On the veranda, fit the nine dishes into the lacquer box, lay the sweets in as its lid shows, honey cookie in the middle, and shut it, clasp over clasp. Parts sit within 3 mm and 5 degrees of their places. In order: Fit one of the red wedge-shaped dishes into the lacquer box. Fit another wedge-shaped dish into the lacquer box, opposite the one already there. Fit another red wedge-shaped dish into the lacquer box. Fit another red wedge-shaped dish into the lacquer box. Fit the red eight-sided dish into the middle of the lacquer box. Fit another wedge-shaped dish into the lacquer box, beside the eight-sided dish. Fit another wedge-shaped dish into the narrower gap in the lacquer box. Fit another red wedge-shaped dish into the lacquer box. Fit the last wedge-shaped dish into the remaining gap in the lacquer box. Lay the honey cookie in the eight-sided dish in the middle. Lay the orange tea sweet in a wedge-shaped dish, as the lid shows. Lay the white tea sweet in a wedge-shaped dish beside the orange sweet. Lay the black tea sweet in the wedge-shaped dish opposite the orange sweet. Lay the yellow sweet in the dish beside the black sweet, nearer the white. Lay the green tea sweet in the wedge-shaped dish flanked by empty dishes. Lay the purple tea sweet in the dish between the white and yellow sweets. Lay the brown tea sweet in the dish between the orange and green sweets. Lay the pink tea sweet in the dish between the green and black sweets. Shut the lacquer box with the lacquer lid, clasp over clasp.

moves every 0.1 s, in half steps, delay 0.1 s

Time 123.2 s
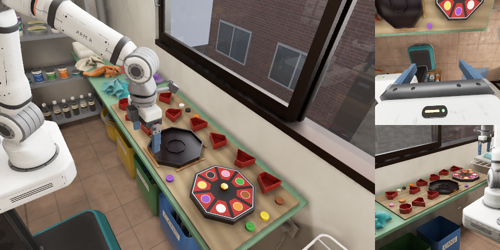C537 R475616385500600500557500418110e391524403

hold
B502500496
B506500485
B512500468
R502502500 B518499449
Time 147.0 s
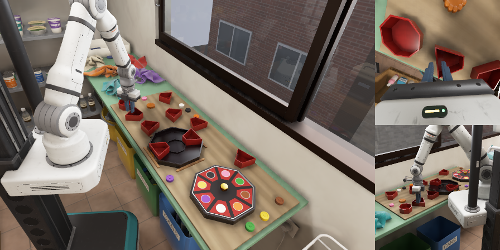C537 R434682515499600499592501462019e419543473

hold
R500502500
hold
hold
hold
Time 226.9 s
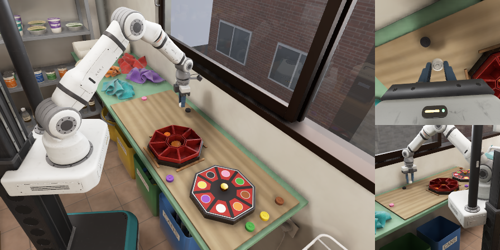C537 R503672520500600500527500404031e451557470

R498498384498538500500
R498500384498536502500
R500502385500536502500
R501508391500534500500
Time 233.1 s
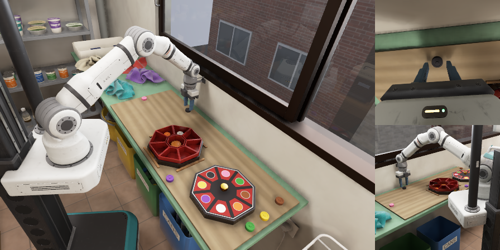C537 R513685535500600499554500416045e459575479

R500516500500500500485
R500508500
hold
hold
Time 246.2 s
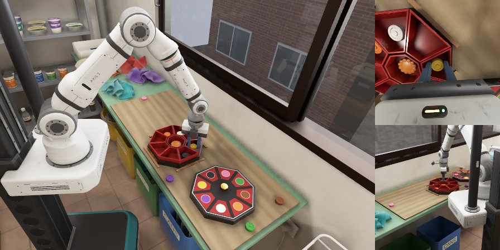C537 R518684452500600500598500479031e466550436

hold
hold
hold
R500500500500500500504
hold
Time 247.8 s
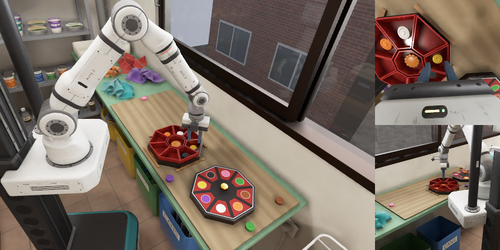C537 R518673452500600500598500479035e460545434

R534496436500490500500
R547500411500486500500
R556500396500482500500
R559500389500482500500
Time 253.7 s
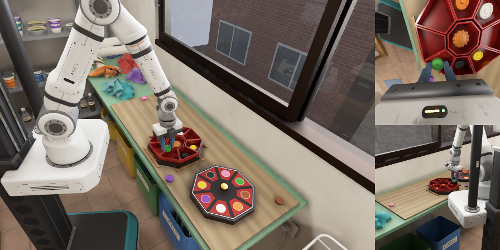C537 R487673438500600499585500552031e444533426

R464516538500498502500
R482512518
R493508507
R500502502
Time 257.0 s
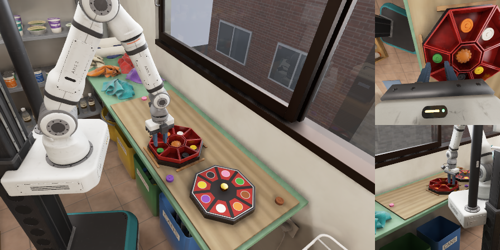C537 R480673444500600499584500554034e440531429

R524496435
R535500408
R541502393
R541510391
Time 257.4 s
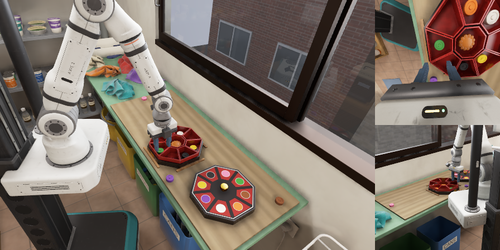C537 R484671433500600500584500555045e441531424

R538518398
R528524421
R521522446
R509516473
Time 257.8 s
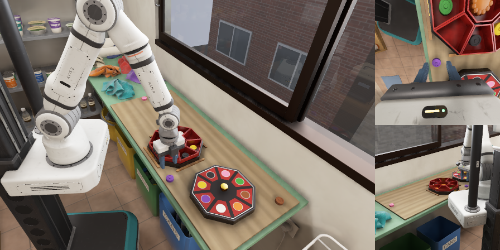C537 R491675412500600500584500554045e448534413

R505508491500500500500
hold
R500502500
hold
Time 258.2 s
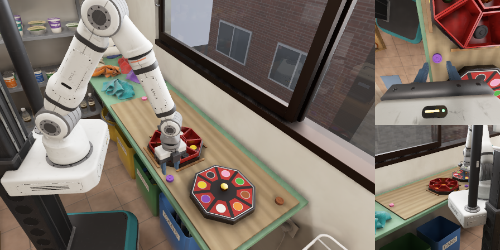C537 R493677409500600500584500554045e450536411

hold
hold
R500514500
R500530500
R500546498
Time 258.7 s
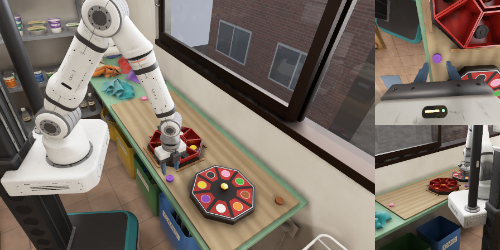C537 R493678409500600500584500554045e451536411

R500548498498500500500
R500538500
R500524502500500500485
R498512500
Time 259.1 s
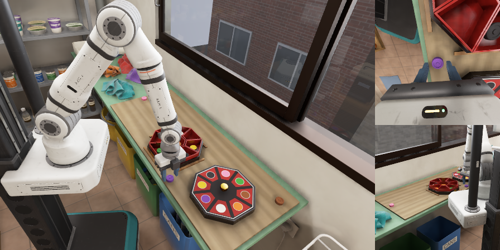C537 R493687409500600499584501554045e459542411

R500506498
hold
hold
hold
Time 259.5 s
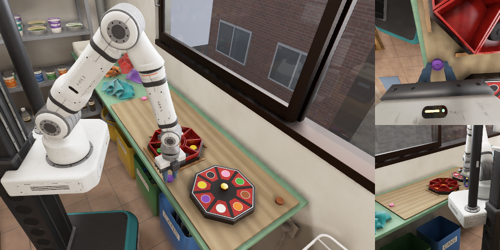C537 R493689409499600500584501554031e461543411

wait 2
R500482502
R501464506
R509440527
R517430552
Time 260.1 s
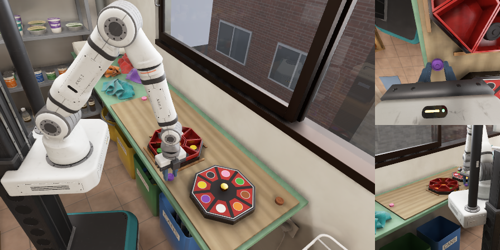C537 R493685409500600500584501554031e458541411

R531436583
R537456605
R542478616
R542494620
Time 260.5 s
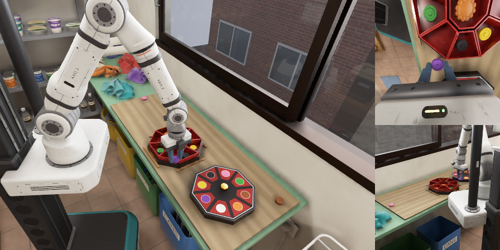C537 R499673424500600499584501554031e450536420

R542500620
R542502620
R540506615
R537512605
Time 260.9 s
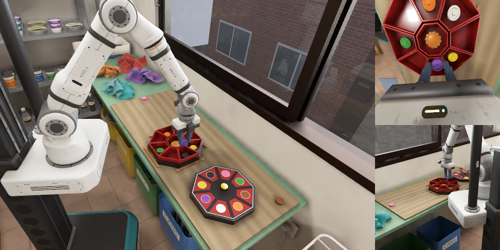C537 R508672449500600499584501554031e454540432

R528516582
R520516556
R509512529
hold
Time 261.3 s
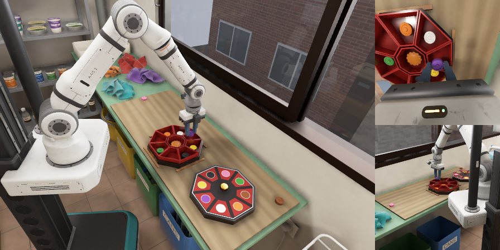C537 R514675466499600499584501554031e459546442

R500502502
hold
hold
hold
R500500498
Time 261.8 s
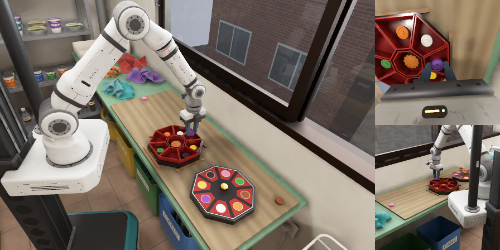C537 R515676467500600499584501554031e460547443

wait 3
R500506500
R500516498
R500528498
R500534498
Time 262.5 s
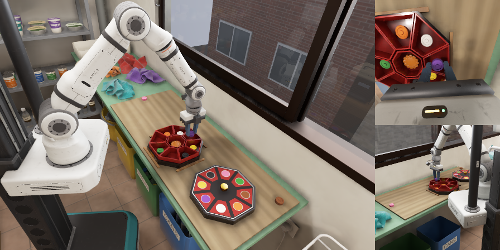C537 R515677467500600499584501554031e460548443

R500534500
R500530500
R500520500
R498512500
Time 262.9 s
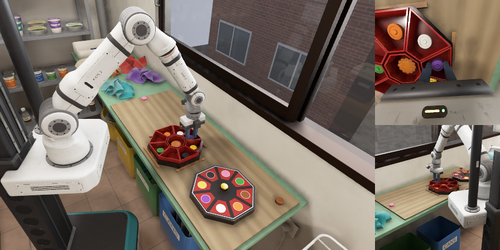C537 R515684467500600499584501554031e464552444

hold
R500500500
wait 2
R500500500500500500503
hold
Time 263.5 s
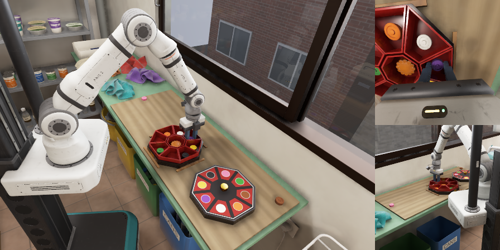C537 R515686467500600499584501554031e465553445

hold
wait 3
R500484500
R500468500
R500446500
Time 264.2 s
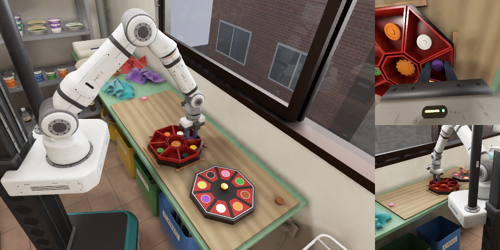C537 R515685467499600499584501554034e464552445

R498438498
R502446498
R509466491500500498511
R529484473498498496500
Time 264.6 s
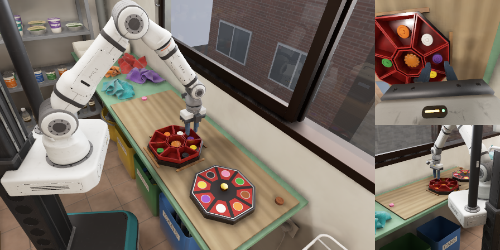C537 R515674467500600499584500554034e459546442

R551494453495496494500
R573500432493494495500
R586502421493492493500
R594500414491492491500
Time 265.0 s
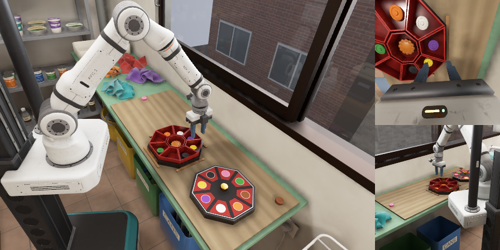C537 R524672458503600497583499556045e461547438

R594500412491492491500
R594500412491492491500
R594500414491492491500
R594500414491492491500
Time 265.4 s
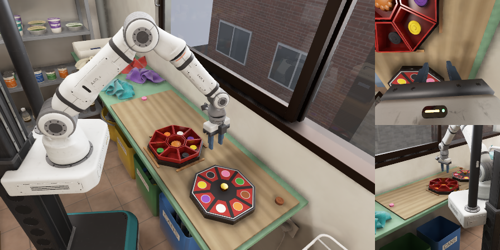C537 R543672440509599492579498561045e470553430

R594500414491492491500
R594500412489492491500
R594498412489492491500
R594498414491492491500
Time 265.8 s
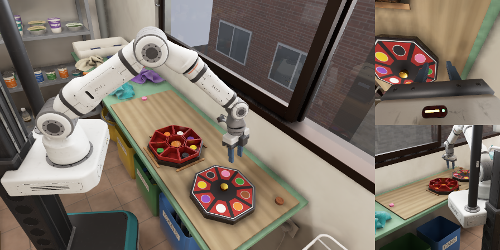C537 R562672421515598486575498566045e478561423

R594500414491492491500
R594504414489492491500
R592510416489492491500
R588522421491492491500
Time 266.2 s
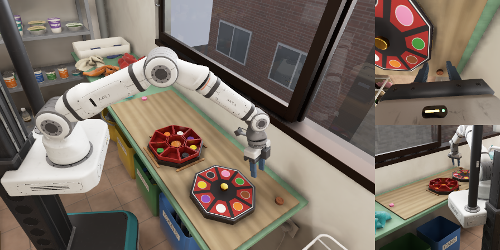C537 R581672403521596480571499570045e486574415

R581532427491494491500
R563534443493496493500
R541528464495496494500
R520516482
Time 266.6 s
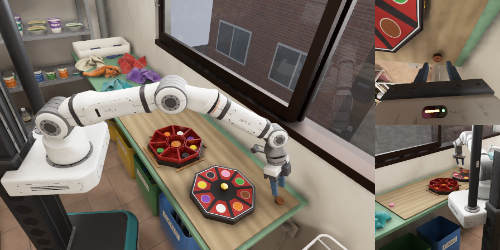C537 R597677388526593476568500573045e494592408

R508508495498500498500
R502502500
hold
hold
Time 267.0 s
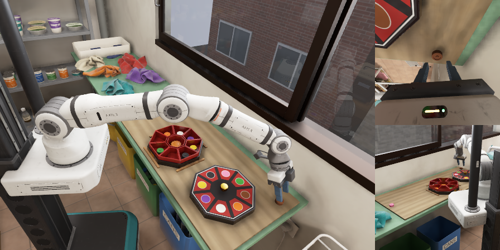C537 R600680385528593474568500574045e495597407

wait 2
R500510500
R500522500
R500532498
R502532498
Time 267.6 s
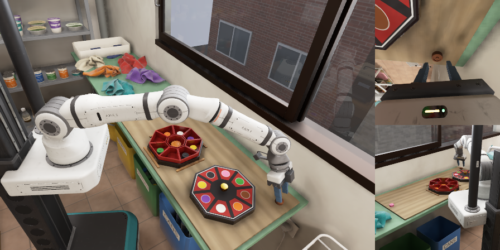C537 R600682385528593474568500574045e496599407

R500524498
R500516500500500500485
R498508500
R500504500
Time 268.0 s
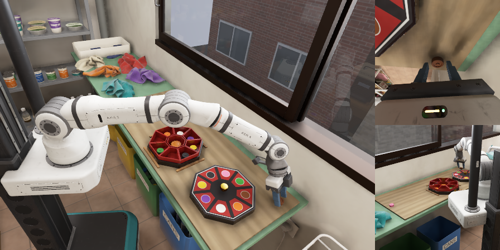C537 R600687385528593474568500574045e496602407

hold
R500500500
hold
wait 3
R496486502
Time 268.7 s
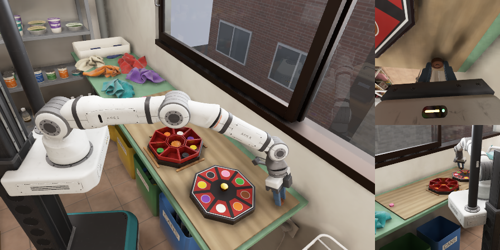C537 R600688385528593474568500574031e496603407

R489468507500502500500
R466442520502508500500
R439428536502514502500
R415432551502520502500
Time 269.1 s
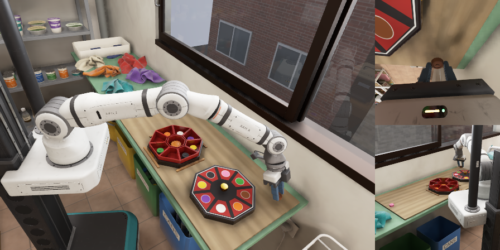C537 R595680388527593474570500571031e495595408

R397452559502524504500
R390476564504526504500
R388490564504528504500
R388498566502528504500
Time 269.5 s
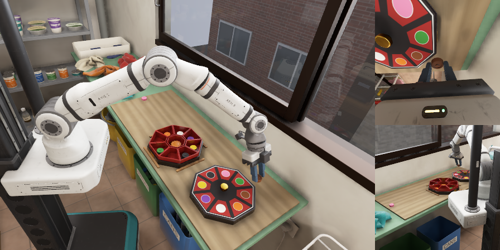C537 R575672400521594472581499558031e485571415

R388500564502528504500
R388502564502528502500
R388502564500528502500
R388500566500526502500
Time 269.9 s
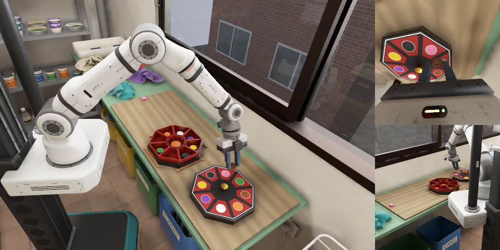C537 R552672414515594470591499541031e475557422

R390500566500526504500
R390500566500528502500
R390502566500528502500
R388500566498528502500
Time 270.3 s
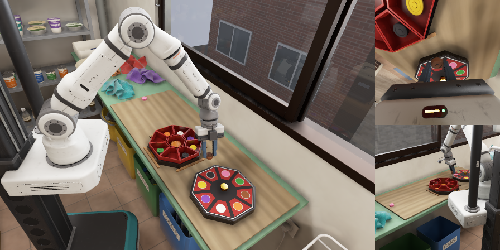C537 R530672428509594468597499524031e466549430

R388500564498528502500
R390500564498528502500
R390502566498526502500
R390500566498526502500
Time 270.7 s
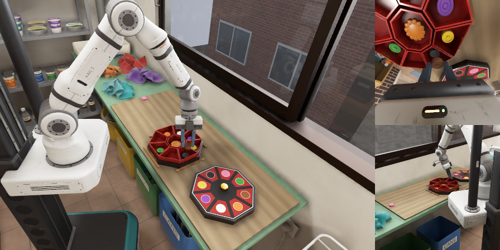C537 R508671441502594465600500505031e456543438

R390502566498526500500
R394506561496526500500
R403510556496524500500
R428514544498518502500
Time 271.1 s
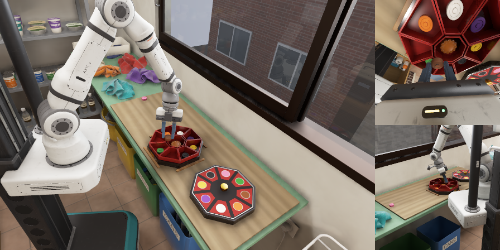C537 R486672454496593463599499487031e447540446

R451516531498514502500
R476514517
hold
hold
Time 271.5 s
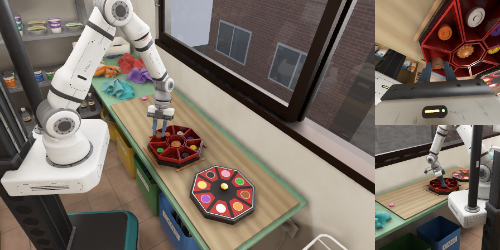C537 R477675460492592462598500479031e445541452

R500500500
hold
hold
R500500500
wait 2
R500508500
R500518498
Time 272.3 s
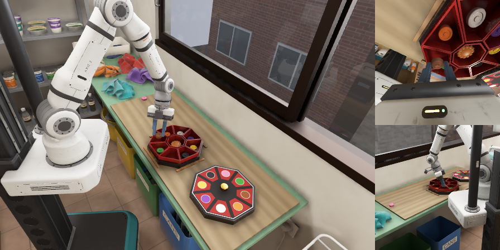C537 R477675460492592463598500479031e445541452

R500528498
R500534500
R500534500
R500528500
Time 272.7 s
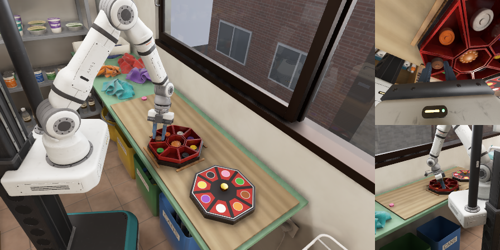C537 R477681459492592462598500479031e448544455

R500520500
R500512500
hold
hold
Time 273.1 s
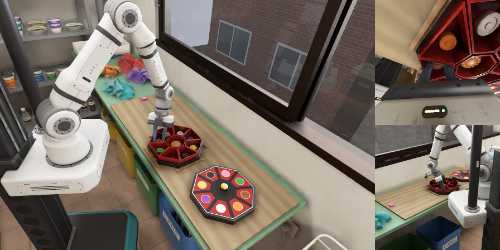C537 R477685459492592463598500479031e450547457

R500502500500500500503
hold
hold
R500502500500500498500
hold
